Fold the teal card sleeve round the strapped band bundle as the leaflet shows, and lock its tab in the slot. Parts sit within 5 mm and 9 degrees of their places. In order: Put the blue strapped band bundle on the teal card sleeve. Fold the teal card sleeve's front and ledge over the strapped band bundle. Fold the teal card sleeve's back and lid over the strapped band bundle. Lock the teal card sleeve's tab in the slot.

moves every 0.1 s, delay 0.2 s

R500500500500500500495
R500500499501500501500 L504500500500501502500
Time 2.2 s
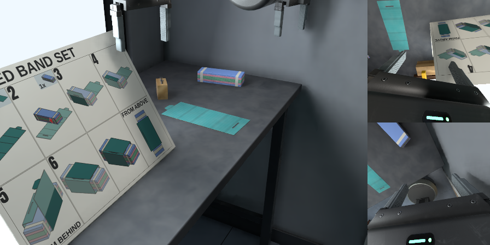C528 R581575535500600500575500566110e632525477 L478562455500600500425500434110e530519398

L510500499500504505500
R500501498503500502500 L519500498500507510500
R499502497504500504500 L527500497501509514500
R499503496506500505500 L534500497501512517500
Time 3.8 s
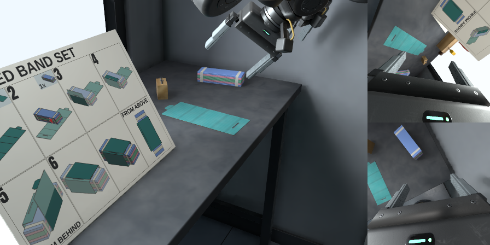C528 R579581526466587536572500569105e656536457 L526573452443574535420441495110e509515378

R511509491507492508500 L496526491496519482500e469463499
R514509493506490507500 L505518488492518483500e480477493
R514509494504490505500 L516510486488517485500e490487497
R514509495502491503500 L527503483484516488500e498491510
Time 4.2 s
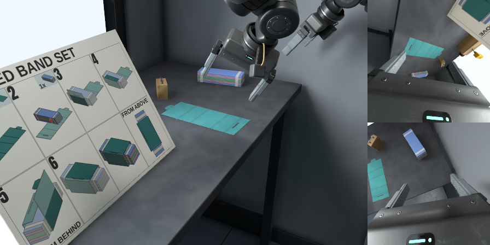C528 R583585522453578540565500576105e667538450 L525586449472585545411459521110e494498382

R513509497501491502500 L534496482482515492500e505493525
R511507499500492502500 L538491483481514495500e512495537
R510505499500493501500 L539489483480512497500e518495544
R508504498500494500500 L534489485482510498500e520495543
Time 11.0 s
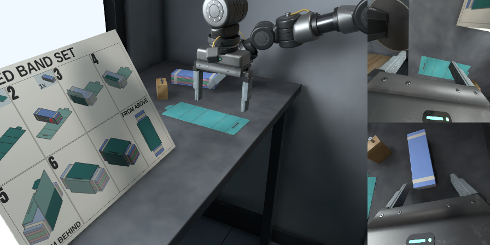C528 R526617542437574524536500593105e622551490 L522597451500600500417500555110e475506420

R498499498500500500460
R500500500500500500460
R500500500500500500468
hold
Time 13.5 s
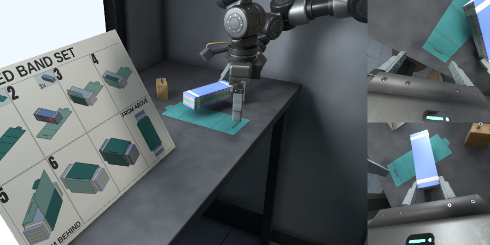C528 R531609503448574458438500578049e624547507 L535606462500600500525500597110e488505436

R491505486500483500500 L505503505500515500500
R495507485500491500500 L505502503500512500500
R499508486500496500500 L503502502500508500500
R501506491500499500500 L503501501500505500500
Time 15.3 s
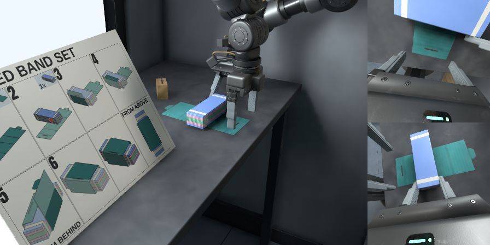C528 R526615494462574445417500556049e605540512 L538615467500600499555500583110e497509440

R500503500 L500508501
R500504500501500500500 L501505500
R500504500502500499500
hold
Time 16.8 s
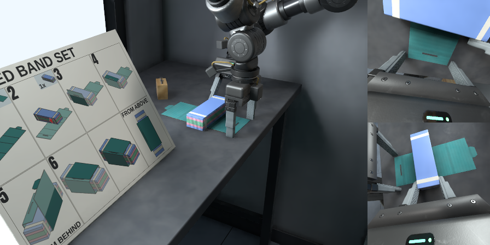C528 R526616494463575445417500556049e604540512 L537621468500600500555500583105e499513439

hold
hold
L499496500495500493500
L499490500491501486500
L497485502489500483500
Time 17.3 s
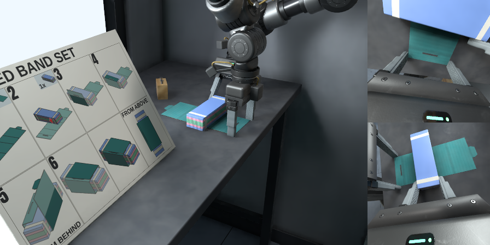C528 R526616494463575445417500556049e604540512 L538621468500600500555500583098e499513439

L495483503489500483500
L492482505489500483500
L491483506489500484500
L492488505493500490500
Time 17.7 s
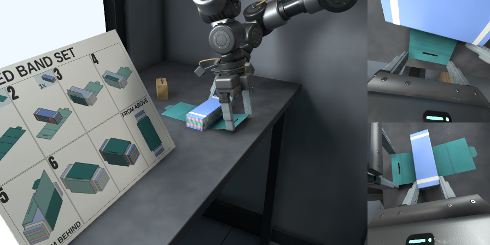C528 R526616494463575445417500556049e604540512 L537616468522597486555500583098e495509439

L495493504498500496514
hold
hold
hold
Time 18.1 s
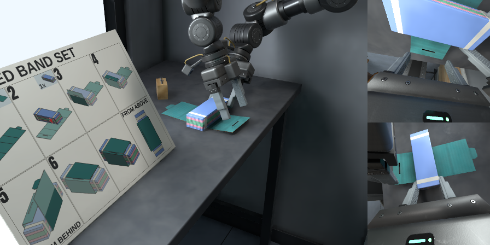C528 R526616494463575445417500556049e604540512 L534610470536590476555500583090e497507442

L502501498500500501500
L513503491504500507500
L524506484508500514500
L523513485511500517500
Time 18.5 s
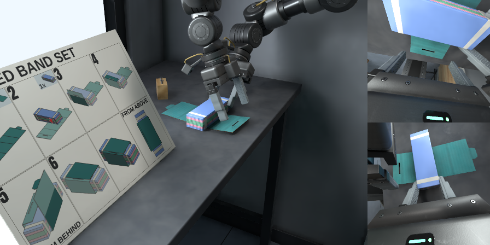C528 R526616494463575445417500556049e604540512 L534610470536590476555500583110e497507442

L513520492512500517460
L504521497512500517460
L499516501511500516460
L496509503511500516460e513511499
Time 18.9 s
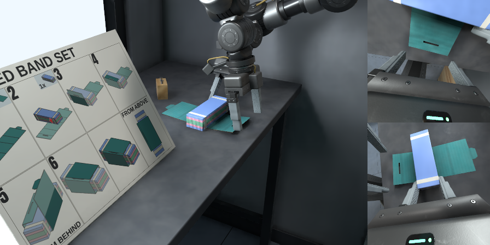C528 R526616494463575445417500556049e604540512 L542617464512599492555500583110e497513437

L493502504511500517460e513511498
L493499505511500518473e514512498
L493497506511500517500e513515496
R502503501503500499500 L491492505507500511500e505508496
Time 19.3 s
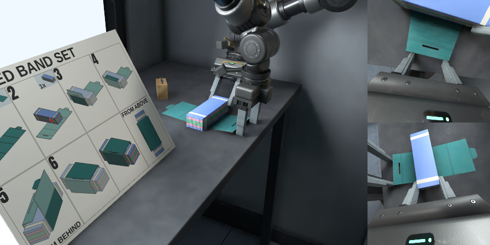C528 R526616494463575445417500556049e604540512 L541620465491599506555500583063e501516437

L489487505502500503500
L487481507496500494500
L486478508491500487500
L482478511489500484500
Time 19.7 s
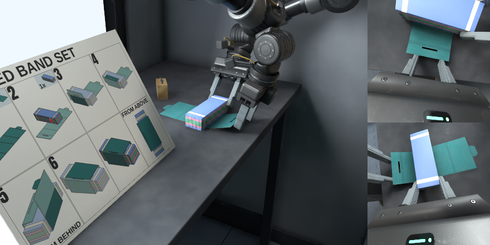C528 R525616494461575446418499557049e605541512 L538617468476596516556500583050e503519436

L481482512489500484500
L478487515493500489500
L477493516
L479500514
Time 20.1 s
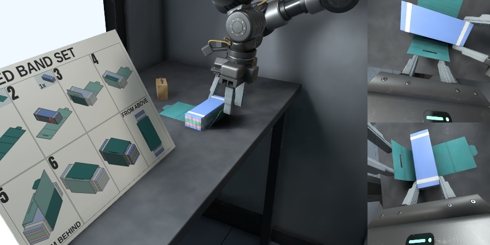C528 R525616494462575446418499557049e605541512 L531608472495600502555501583050e492510436

L482505512500500499500
L487509509
L492510505
R503504499502499498500 L501508499
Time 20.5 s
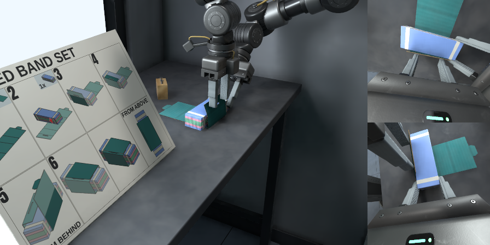C528 R525616494462575446418499557049e605541512 L523607477500600500555500583050e490507436

L508504495
L513503492
L514504490
L513507491
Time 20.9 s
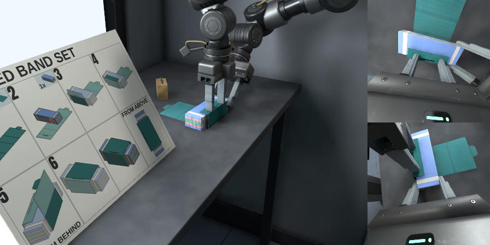C528 R525616494462575446418500557049e604540512 L522610478500600500555500583050e491508436

L511510493
L510513493
L506512496
hold
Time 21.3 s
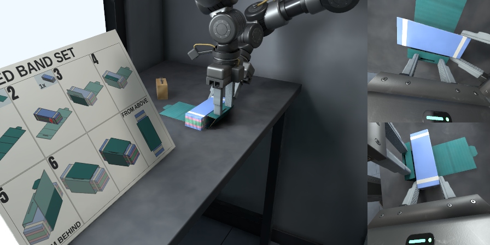C528 R526616494461575446418499558049e605541512 L527612474500600500555500583050e493511435

L499500500
L493489504
L489481507500500500506
R503503498 L489480507
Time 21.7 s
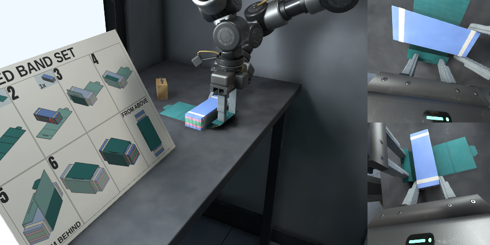C528 R526616494462575446418500558049e605541512 L529615473500600500555500583050e494513435

R504503496 L490483504
R505503493 L485485505
R506503490 L477488509
R507503488 L469494512
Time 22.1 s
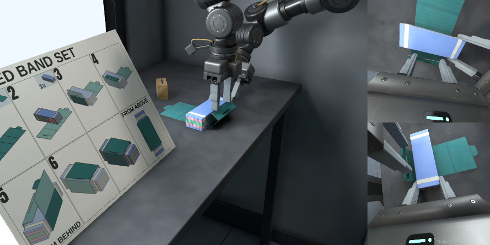C528 R526616493462575446418500557049e605541512 L524608476500600500555500583056e490508435

R509504486 L465502513
R510504484e512509487 L464509513
R510503483e512509486 L467515511
R510503482 L472521507
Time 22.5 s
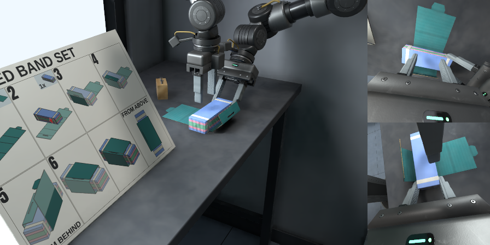C528 R528616489462575446418500557049e609543509 L513605480500600500555500583056e487504436

R510503483 L478524503
R510503484 L483522500
R509503485 L488518498
R508503486 L493512496
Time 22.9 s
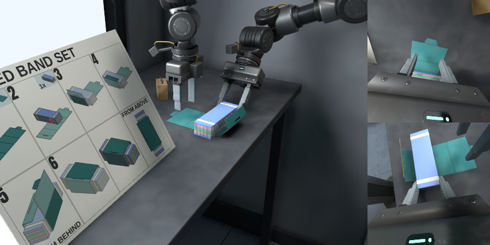C528 R531616482462575446418500557049e614546504 L501613484501600500555500583056e490506437

R507503488 L497508494
R506503491 L499504495
R504503494 L500502496
hold
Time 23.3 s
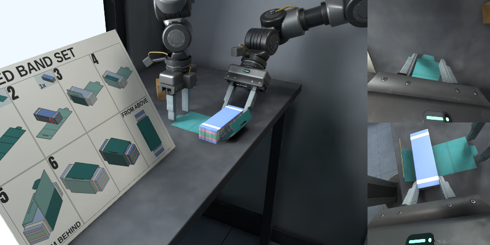C528 R534616476462575446418500557049e618548500 L497619482500600500555500583056e492509436

hold
hold
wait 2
R501499500
R500495500
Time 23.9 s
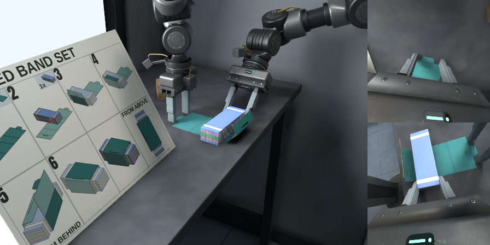C528 R535616475462575446418500557049e619549500 L497619481500600500555500583056e492510435

R499495500
R498498500
R498501500
R499502500
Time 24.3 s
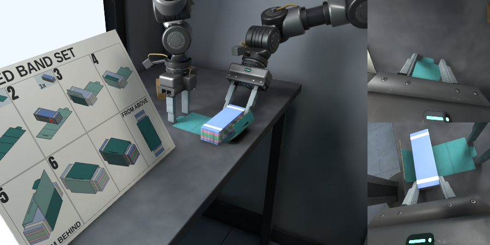C528 R534615475464577447418500557049e618549500 L497619481500600500555500583056e492510435

R500504500
R500506500
hold
hold
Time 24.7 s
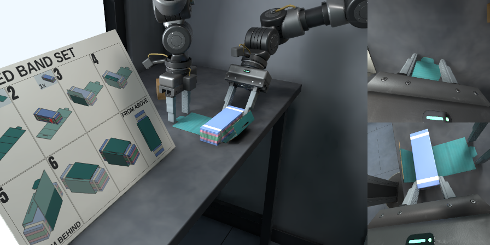C528 R534616475463576446418500557049e618548500 L497619481500600500555500583056e492510435

hold
L499503500500500500490
L498505500
L499505499500499500500
L500503499
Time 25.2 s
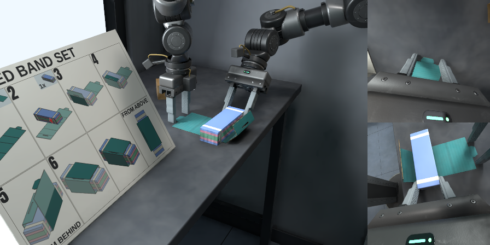C528 R534616475463575445417500556049e617548500 L497620481500600500555500583056e492510435

L501502499
hold
hold
L501502499500500500476
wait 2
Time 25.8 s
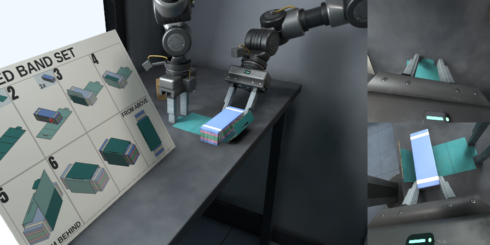C528 R534616475463575445417500556049e617548500 L497621481500600500555500584046e493511435

hold
hold
hold
L500500499504500507500
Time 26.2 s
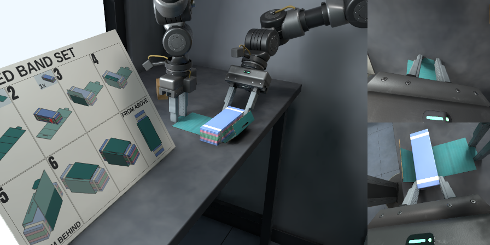C528 R534616475463575445417500556049e617548500 L497621481500600500554500584032e493511435

L500498499508500514500e486498489
L500497499511500516500
L501497499510501516500
L501498499511501517500
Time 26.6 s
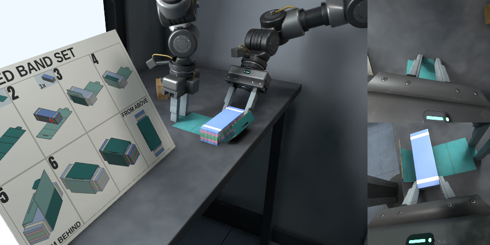C528 R534616475463575445417500556049e617548500 L497620481490599507554500584032e489510433

L501498500511500517500
L501498499511500516500
L501498499511500516500
L501498499511500517500
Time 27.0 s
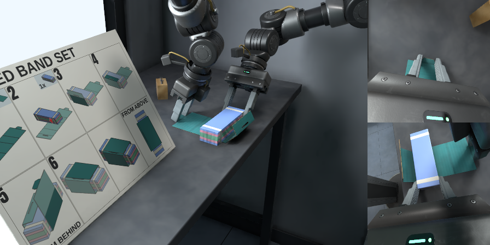C528 R534616475463575445417500556049e617548500 L497619481466591522555500584032e489513430

L502498499510500516500
L502498499508500513500
L502498500507500510514
L501499500504500506511
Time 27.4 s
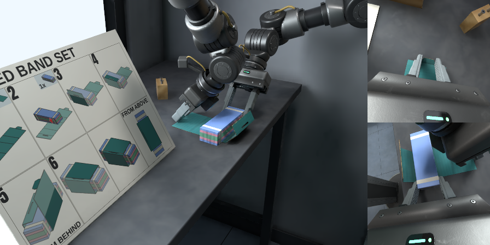C528 R534616475463575445417500556049e617548500 L497619481446576535554500584032e494517430

hold
hold
hold
hold
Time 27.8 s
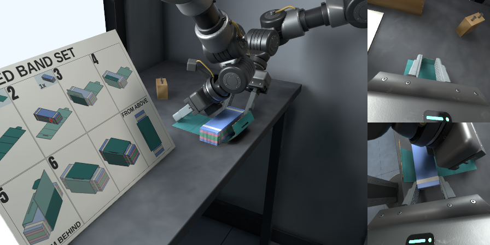C528 R534616475463575445418500557049e617548500 L498618481438568540554500584032e497520431

hold
hold
L499500500499500499500
L495501503496500493500
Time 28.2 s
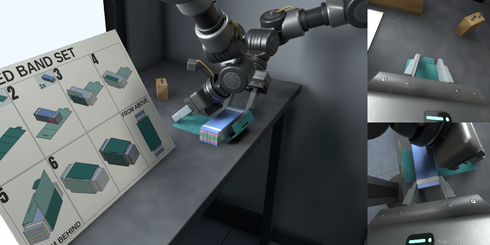C528 R534616475463575445418500557049e617548500 L498618481439568540554500584043e497520431

L491501505492500487500e484484501
L489501506489500483500
L491501506488500482489
L493502505489500482500
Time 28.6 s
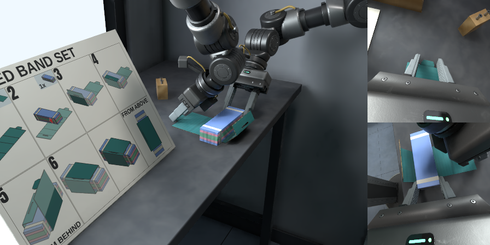C528 R534616475463575446417500557049e617548500 L496618482448578534554500584043e494517431

L495502503489500483464
L498502501489500483500
L499502500489500482500
L501503500489500482500
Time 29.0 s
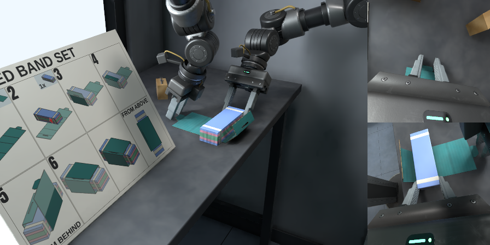C528 R534616475463575445417500557049e617548500 L493619484469593520554500584021e489511431

L502504499489500483500
L505503498491500486500
L506501496494500490500
L506499496497500494500
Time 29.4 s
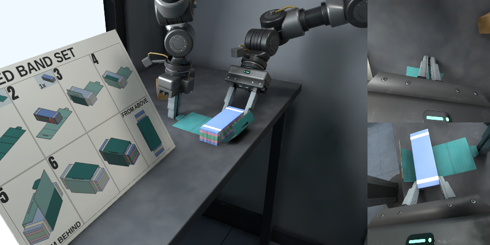C528 R534616475463575445417500556049e617548500 L493620484493600504554500584005e491510435

L504496497
L505495496
L506495496
L508497495
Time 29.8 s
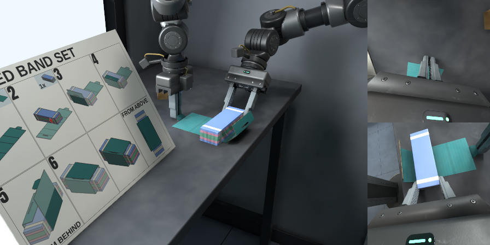C528 R534616475463575445417500556049e617548500 L495619483500600500554499584005e493509436

L508498495
L508501495
L507504495
L505507496
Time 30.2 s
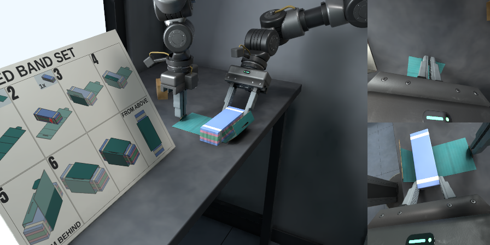C528 R534616475463575445417500556049e617548500 L499618480500600501554500584005e490509434

L503507498
hold
hold
L500500500
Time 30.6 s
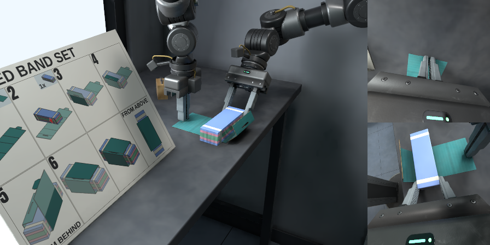C528 R534616475463575445417500556049e617548500 L500620479500600500554500584005e490510433

L499499501499501500540
L499498501500500500540
L499498501500500500540
hold
hold
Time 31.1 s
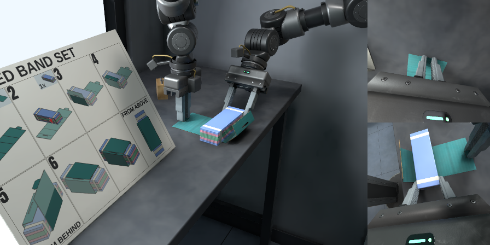C528 R534616475463575445417500556049e617548500 L500619479500600500555500584020e490510434

hold
hold
L497502501
L496502503
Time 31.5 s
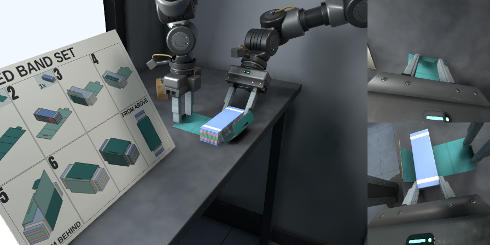C528 R534616475463575445417500556049e617548500 L500619479500600500555500584046e490510434

L497502502
hold
L499501500
L499500501500500500480
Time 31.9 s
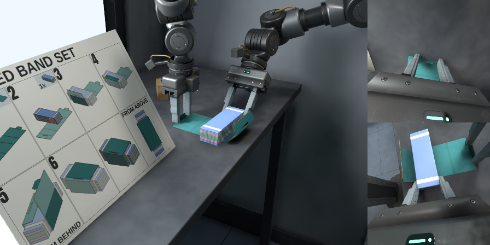C528 R534616475463575445417500556049e617548500 L499620480500600500555500584046e491510435

hold
L500500500
hold
hold
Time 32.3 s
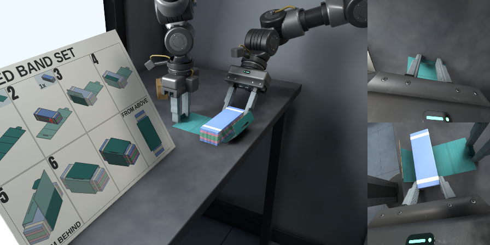C528 R534616475463575445417500556049e617548500 L499620480500600500555500584033e491510435

L500500500500500500492
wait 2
L501492499505500507500
L502483498509500514500
L505475496511500516500e479488490
L509472494510500516500
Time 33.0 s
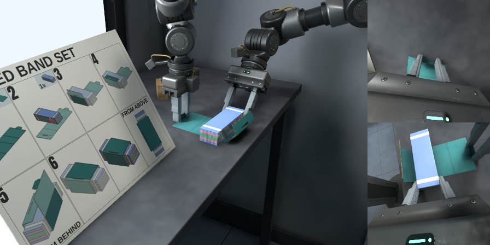C528 R534616475463575446417500556049e617548500 L499619480496600503555500584033e489510433

L513471492510500516500
L513475492510501515500
L505492497507501509500
L495509504
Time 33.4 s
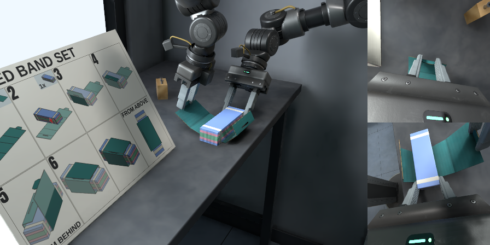C528 R534616475463575446418500557049e617548500 L502607478472594518554500584033e483506430

L492517506
L493516504500500500515
L497509502500500500513
hold
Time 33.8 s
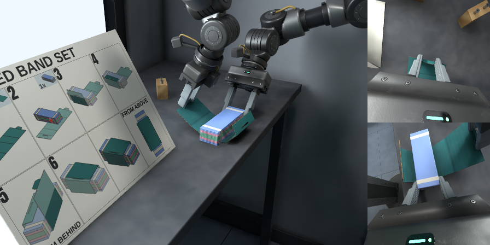C528 R534616475463575446418500557049e617548500 L501608479464590524555499584033e484507430

hold
L498501501499500499508
L491502504495501493500
L485503507491501487500
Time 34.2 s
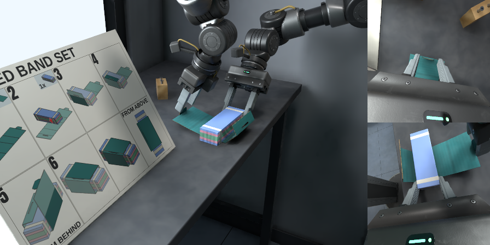C528 R534616475463575446417500556049e617548500 L501610479464590524555499584046e485508430

L485511504489501484500
L490521499489500483500
L497522497489500483500
L502517497489500483500
